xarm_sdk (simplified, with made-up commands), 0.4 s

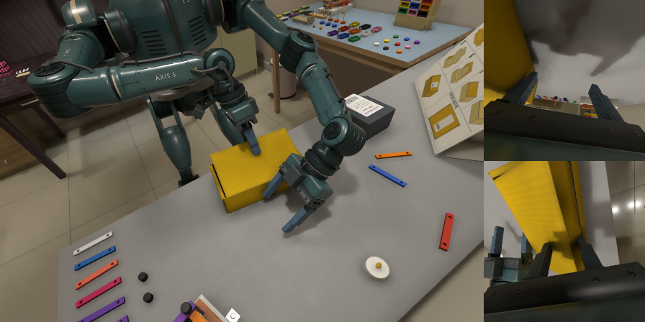R 464 61 803, 30 13 -95, -95 6 -29, 45. L 623 43 741, -2 -68 -73, 100 -4 1, 89. Base. Camera 872 -85 1198, -67 18 -72, 40 91 -14
right.set_servo_cartesian([464.5, 61.1, 803.3, -162.8, 8.2, -91.1])
right.set_gripper_position(347)
left.set_servo_cartesian([622.9, 43.0, 740.8, 179.5, 43.0, 87.2])
left.set_gripper_position(688)
base.move(0.0, 0.0, 0.0)

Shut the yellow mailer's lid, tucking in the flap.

right.set_servo_cartesian([464.0, 61.6, 798.0, -178.6, 7.0, -93.7])
right.set_gripper_position(344)
left.set_servo_cartesian([622.4, 42.5, 740.1, 179.5, 43.1, 87.4])
left.set_gripper_position(692)
base.move(0.0, 0.1, 0.0)
